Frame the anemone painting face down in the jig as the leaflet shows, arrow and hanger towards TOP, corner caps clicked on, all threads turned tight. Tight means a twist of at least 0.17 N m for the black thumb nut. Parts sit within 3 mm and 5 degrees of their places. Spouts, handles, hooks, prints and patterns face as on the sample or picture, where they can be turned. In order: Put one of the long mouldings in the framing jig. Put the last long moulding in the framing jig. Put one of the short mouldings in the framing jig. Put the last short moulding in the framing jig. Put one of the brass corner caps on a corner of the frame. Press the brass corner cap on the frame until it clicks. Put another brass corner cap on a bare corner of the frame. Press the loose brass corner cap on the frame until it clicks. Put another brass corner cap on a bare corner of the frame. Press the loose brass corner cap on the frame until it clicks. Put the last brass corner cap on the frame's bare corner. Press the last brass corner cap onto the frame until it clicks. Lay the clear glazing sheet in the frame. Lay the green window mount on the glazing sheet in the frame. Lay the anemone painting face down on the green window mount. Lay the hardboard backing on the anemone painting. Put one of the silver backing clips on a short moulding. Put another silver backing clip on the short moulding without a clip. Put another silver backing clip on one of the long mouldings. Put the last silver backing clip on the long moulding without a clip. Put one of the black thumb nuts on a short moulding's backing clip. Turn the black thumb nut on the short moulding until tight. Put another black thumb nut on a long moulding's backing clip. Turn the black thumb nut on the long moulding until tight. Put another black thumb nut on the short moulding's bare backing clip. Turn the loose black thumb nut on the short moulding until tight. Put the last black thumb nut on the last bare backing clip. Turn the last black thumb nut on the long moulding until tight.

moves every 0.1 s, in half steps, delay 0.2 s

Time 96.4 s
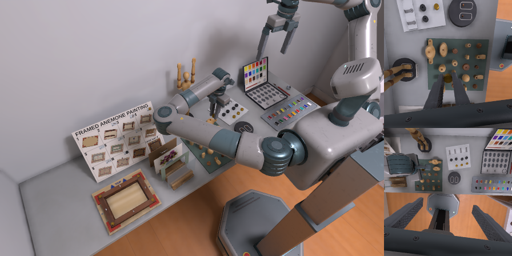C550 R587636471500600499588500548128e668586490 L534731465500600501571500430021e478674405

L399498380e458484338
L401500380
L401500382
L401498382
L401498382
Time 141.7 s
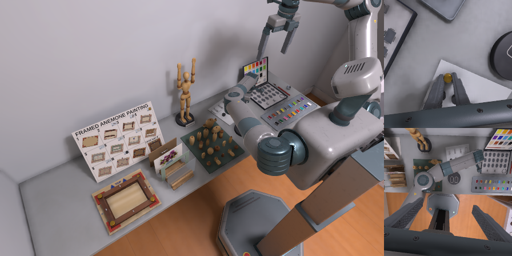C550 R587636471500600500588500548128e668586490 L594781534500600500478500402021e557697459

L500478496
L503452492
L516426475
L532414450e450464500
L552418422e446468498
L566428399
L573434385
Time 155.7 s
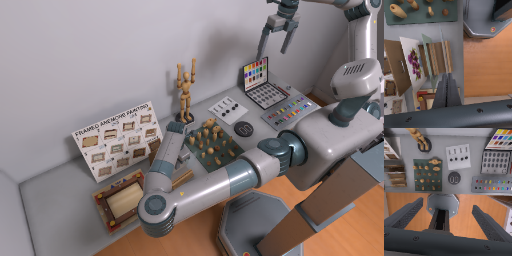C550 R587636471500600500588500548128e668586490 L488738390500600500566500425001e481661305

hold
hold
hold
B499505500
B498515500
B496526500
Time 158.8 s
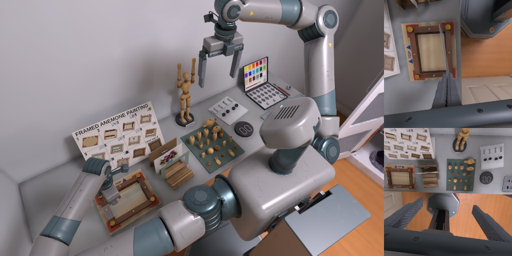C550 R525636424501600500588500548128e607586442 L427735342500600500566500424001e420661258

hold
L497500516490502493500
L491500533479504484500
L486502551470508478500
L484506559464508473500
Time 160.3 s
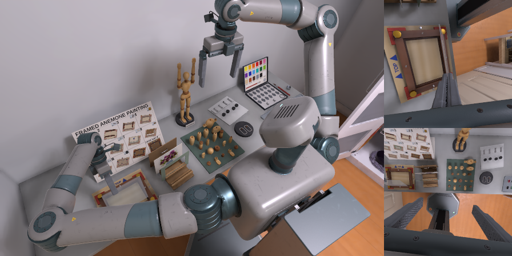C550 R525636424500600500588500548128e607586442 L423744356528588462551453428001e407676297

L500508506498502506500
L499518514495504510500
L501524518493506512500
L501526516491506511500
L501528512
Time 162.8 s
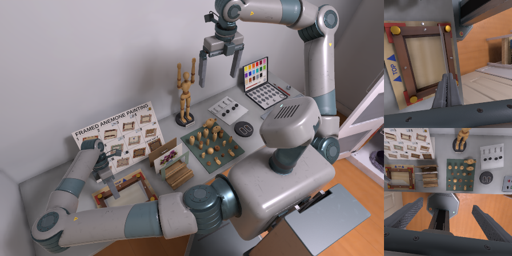C550 R526636424500600500588500548128e607586442 L423754356527589462552453428001e408679297

L475536538
L475540536
L477544534
L480546531
R504498498 L482548529
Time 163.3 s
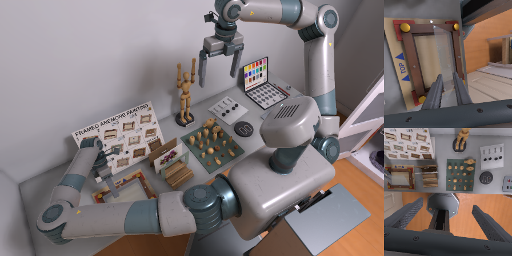C550 R525636424501600500588500548128e607586442 L419760362528588461552452429026e408682304

L484548525
L486546521
L489536517
L491524515
L491512513
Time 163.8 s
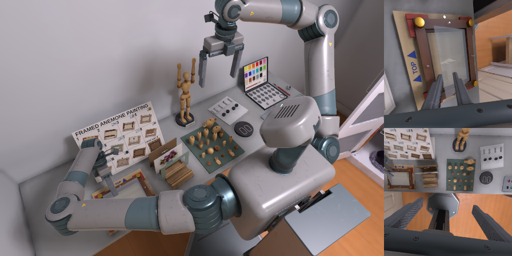C550 R526636424500600500588500548128e607586442 L414769367528588461552452429026e408687312

L493502514
L493488512
L495472512
L495450510
L495432510
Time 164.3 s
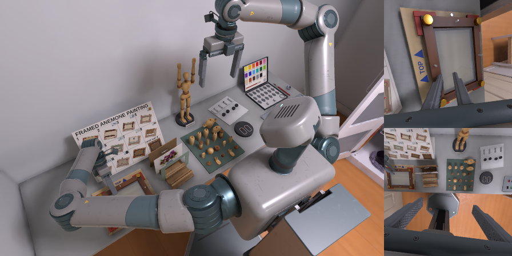C550 R526636424500600500588500548128e607586442 L412772370528588462552453429026e409689315

L495426508
L498430506
L500452504
L502472502
L502488500
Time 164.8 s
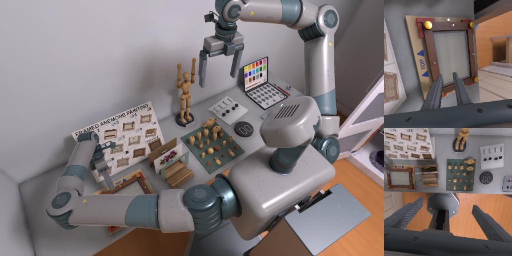C550 R526636424500600500588500548128e607586442 L411761372527588462552453429026e408685315

hold
hold
hold
L518478505504500504500e496484496
L537460511508500507500
L565434519513498511500
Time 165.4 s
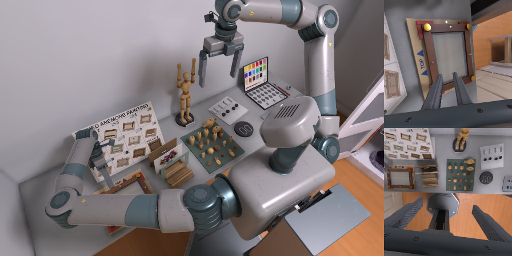C550 R526636424500600500588500548128e607586442 L411758372528588462552453429026e408684315

L588422525517496513500
L610428532519496513500
L628444536521496514503
L638464538521496514500
L645478541521494514500
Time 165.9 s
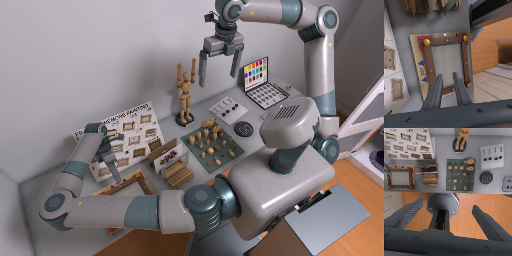C550 R526636424500600500588500548128e607586442 L422748376521593470556463426026e407679312

L647484543521494514500
L649488543521494514500e507508569
L649488543521496514500e512510587
L649488541519496513500
L647488541519496513500
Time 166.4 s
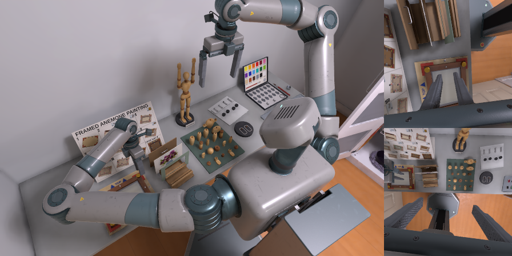C550 R526636424501600500588500548128e607586442 L449743385512598484562480424029e407680318

L640488539519496513500
L618488533517496511500
L594490525513496509500
L559492514
L531496508
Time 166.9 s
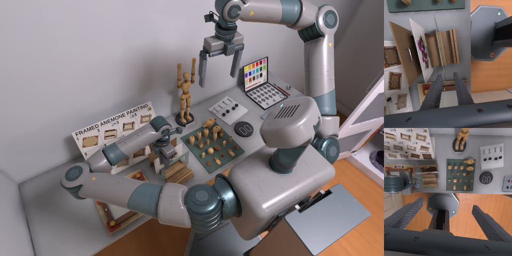C550 R526636424501600500588500548128e607586442 L476741393502600496565496424029e412682340

L514498503502500500500
hold
hold
L502498498
hold
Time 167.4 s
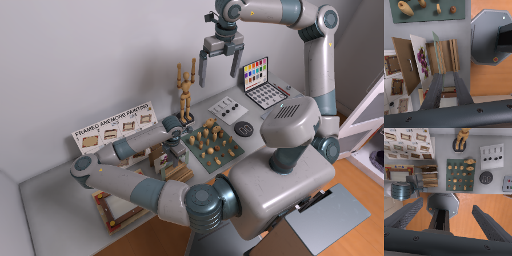C550 R526636424500600500588500548128e607586442 L483740395499600500566501425029e415684349

hold
hold
L500498498
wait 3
L491514511
L480528523
L476548528
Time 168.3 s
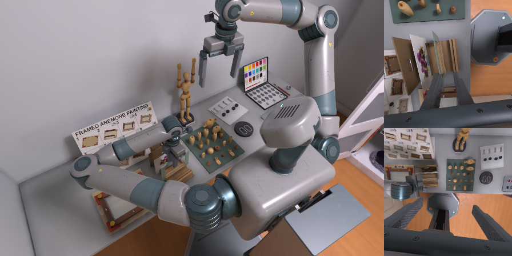C550 R526636424500600500588500548128e607586442 L483740395499600500565500424029e414684348

L480558525
L489556515
L495548508
L500530502
hold
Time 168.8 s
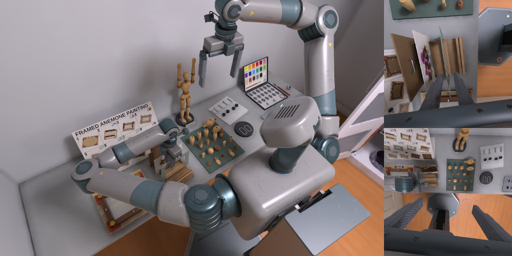C550 R526636424500600500588500548128e607586442 L479750400500600500566500425029e415688346

hold
hold
hold
L502498498500500500471
hold
hold
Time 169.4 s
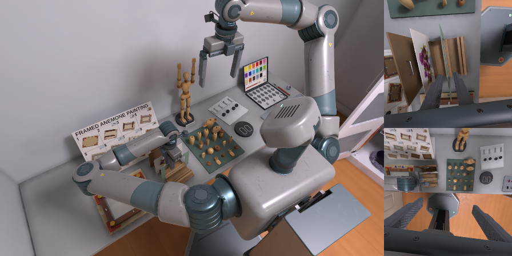C550 R526636424500600500588500548128e607586442 L479753400499600500566500424029e415690345

hold
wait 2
L502474500
L502448500
L502414500
L496398496
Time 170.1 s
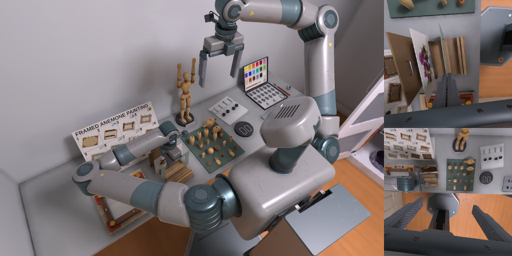C550 R526636424500600500588500548128e607586442 L479752400500600500566500424000e415690345

L472408476494502496500
L439432451487504491500
L409460427481504485500
L390480414479504482500
L381490407477504482500
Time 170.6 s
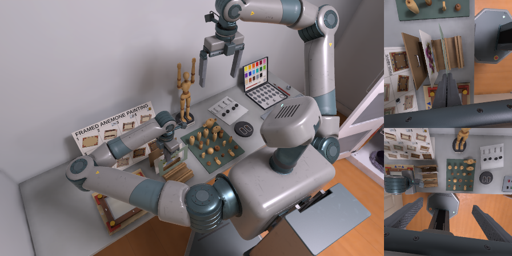C550 R526636424500600499588500548128e607586442 L476736397501600498565498424000e412681343

L379494407477504482500
L379496407477506484500e487478377
L379496407477506484500e492476387
L379498405477506484500
L381502407477504484500
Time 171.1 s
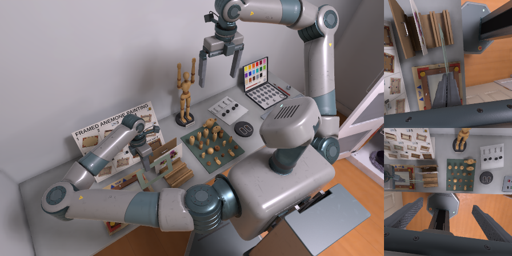C550 R525636424500600500588500548128e607586442 L453734380513598483561479424000e407676316

L388522411477504484500
L400542420479504484500
L421556436481504487500
L443554454485504491500
L468538472
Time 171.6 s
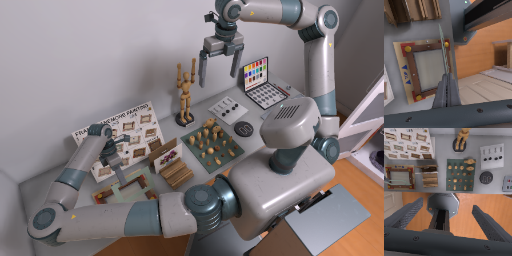C550 R526636424500600500588500548128e607586442 L430736362524592469555460426000e407674299

hold
L496506494
hold
hold
hold
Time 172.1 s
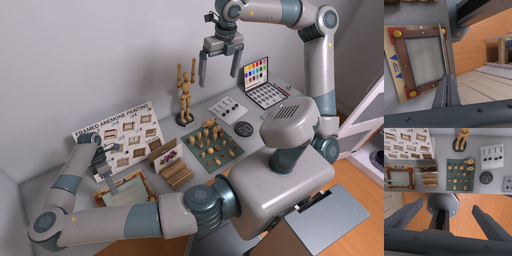C550 R526636424500600500588500548128e607586442 L423744356528588462552453429000e407676297

hold
hold
L504496500
L504496502
hold
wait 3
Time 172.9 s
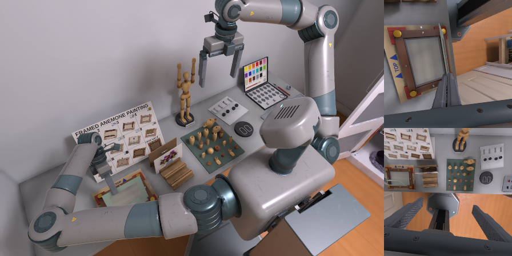C550 R526636424500600500588500548128e607586442 L423744356527588462552453428000e407676297

L502508504498504504500
L503516510495506508500
L503524514493508510500
L503526514491506511500
L501528510
L502528504
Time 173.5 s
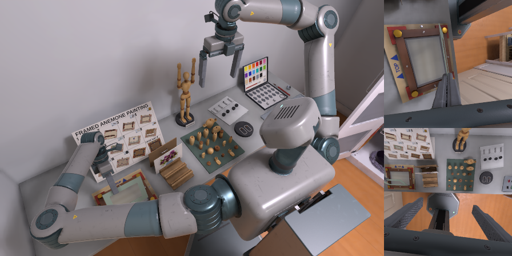C550 R526636424500600500588500548128e607586442 L423746358524588460551453428000e407677300

L502520502500502502500
L504512500
L508504503
L510500503
L508500499502498498500
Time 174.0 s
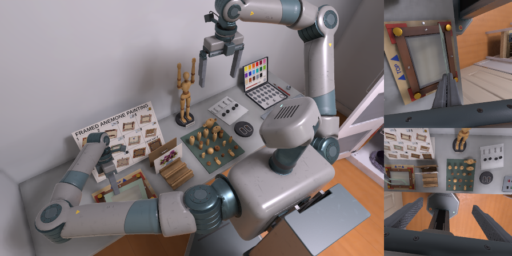C550 R526636424500600500588500548128e607586442 L422751359520588457552453428000e407680304

L504504494504496494500
L499510488507494490500
L495512484509492489500
L497510484
L501506486504496494500
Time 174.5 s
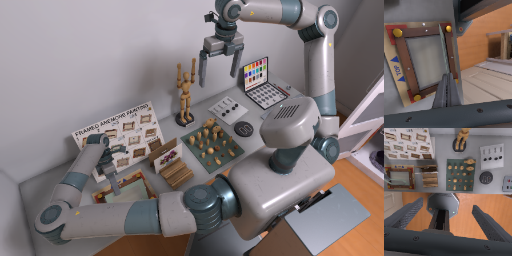C550 R526636424500600500588500548128e607586442 L423752359523588459552453428000e407680302

L505502488
L507500490
hold
hold
hold
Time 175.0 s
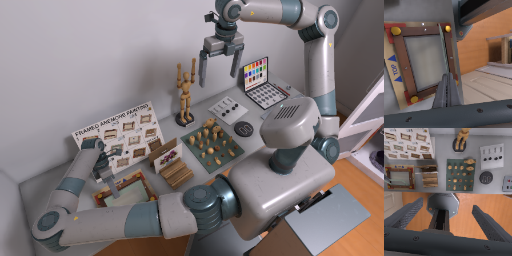C550 R526636424500600500588500548128e607586442 L423754356527588462552453428000e408679298

hold
L493508508500500500524
L484518521500500500526
L478530532e499514544
L475536538
L475540538
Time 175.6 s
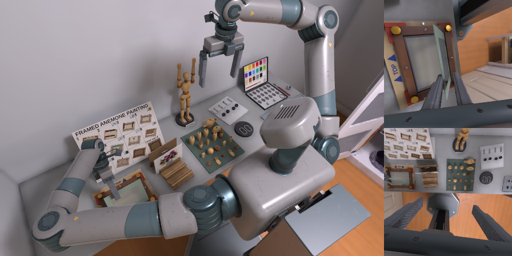C550 R526636424500600500588500548128e607586442 L422755357527588462552453428027e408680299

L477544536
L480546531
L484550529
L484550523
L488548521
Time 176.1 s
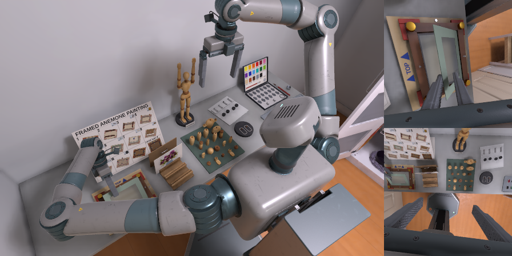C550 R526636424500600500588500548128e607586442 L417763364528588462551453428027e408684307

L489536517
L491526515
L491514513
L493504514
L493488512
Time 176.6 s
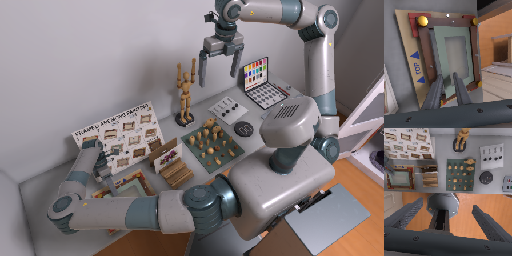C550 R526636424500600500588500548128e607586442 L414772368528588462551453428027e409688313

L495472512500500500500
L495450510
L495432510
L495426508
L498430506
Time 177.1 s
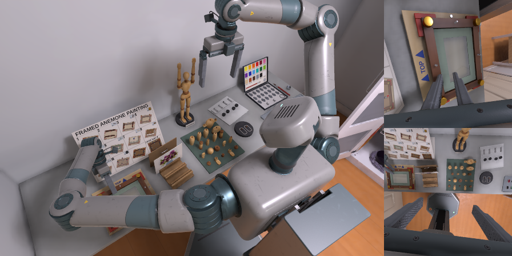C550 R526636424500600500588500548128e607586442 L412770371527588462551453428027e409688315

L500452504
hold
L502488500
hold
hold
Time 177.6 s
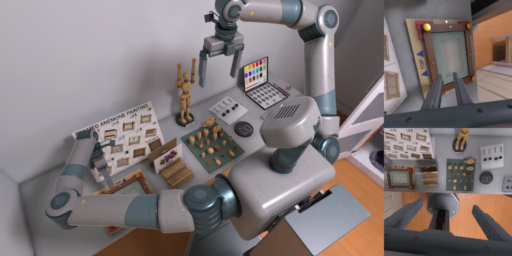C550 R526636424500600500588500548128e607586442 L411759372527588462552453428027e408684315

hold
L516480505504500502500e498490502
L533462515508498507500e496482496
L554438528511498511500e495472492
L575426538515496513500
L595428547519496513500
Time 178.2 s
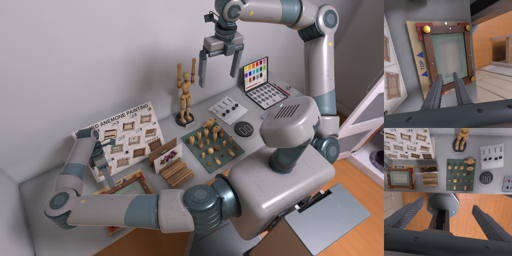C550 R525636424501600500588500548128e607586442 L413756373527589463552455428027e408683314

L610440554521494516503
L620458559521494516500
L628474562521496514500
L630482564521496514500
L632486564521496514500e510508575
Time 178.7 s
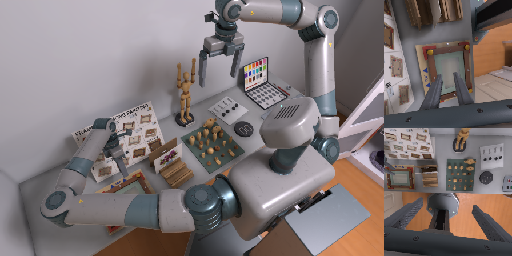C550 R526636424500600500588500548128e607586442 L430745382518595475558469425030e407679315

L632488564521494514500
L632488564521494514500
L628488562521496514500
L622486559519496513500
L605488550517496511500
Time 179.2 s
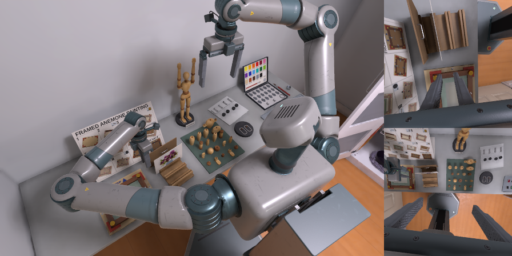C550 R526636424501600500588500548128e607586442 L454742395508599489563486424030e409681329

L581490538513496509500
L552494522
hold
L512496503
hold
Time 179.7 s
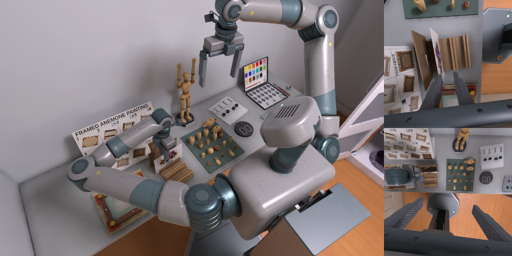C550 R526636424500600500588500548128e607586442 L473740405500600499565500424030e414683346

hold
hold
L491512513
L480528525
L478548530
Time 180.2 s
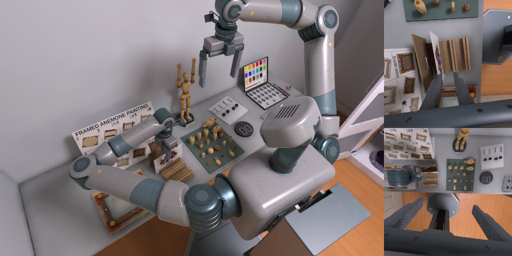C550 R526636424500600500588500548128e607586442 L474740405500600500566500424030e414683347

L480560525
L489558515
L495548508
L500530502
hold
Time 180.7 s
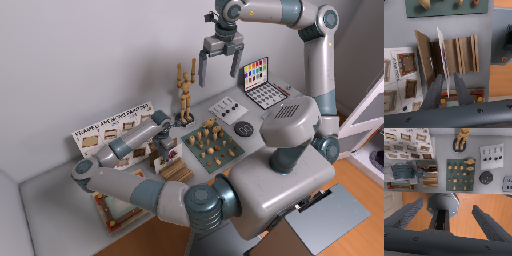C550 R526636424500600500588500548128e607586442 L470750410500600499566499424030e415687347

hold
hold
hold
L502498498500500500471
hold
hold
